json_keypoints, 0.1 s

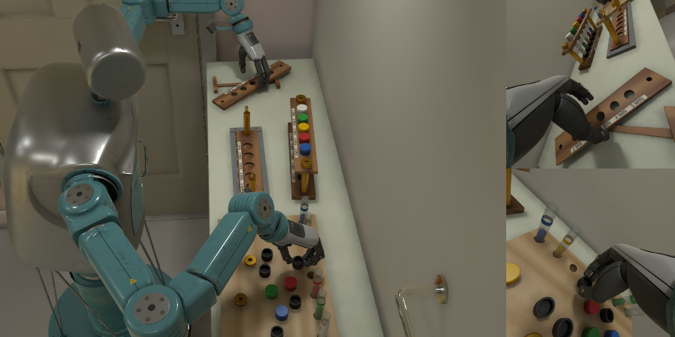R 529 -270 58, 0 0 -100, 100 -1 0, 21, tips 15 28 124, 21 65 125, 4 65 125. L 483 423 48, 0 0 -100, -61 80 0, 68, tips 15 -5 124, 21 -88 126, 5 -88 125. Base. Camera 367 -965 1066, 6 70 -72, 100 -8 0
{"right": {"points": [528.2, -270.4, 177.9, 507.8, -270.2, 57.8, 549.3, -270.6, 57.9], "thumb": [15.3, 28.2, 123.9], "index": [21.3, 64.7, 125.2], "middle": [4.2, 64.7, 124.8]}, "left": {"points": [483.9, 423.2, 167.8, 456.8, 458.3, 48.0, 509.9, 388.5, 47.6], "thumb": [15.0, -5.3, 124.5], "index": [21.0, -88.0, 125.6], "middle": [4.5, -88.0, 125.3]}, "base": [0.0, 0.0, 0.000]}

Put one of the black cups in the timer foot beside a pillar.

{"right": {"points": [524.7, -255.1, 220.8, 512.5, -255.0, 100.7, 537.6, -255.3, 100.8], "thumb": [15.4, 33.7, 122.9], "index": [21.0, 60.4, 124.1], "middle": [4.2, 62.7, 123.9]}, "left": {"points": [483.8, 423.1, 168.0, 456.8, 458.1, 48.1, 509.7, 388.5, 47.8], "thumb": [15.1, -6.0, 124.4], "index": [20.9, -87.6, 125.5], "middle": [4.6, -87.5, 125.3]}, "base": [-0.1, 0.1, 0.000]}
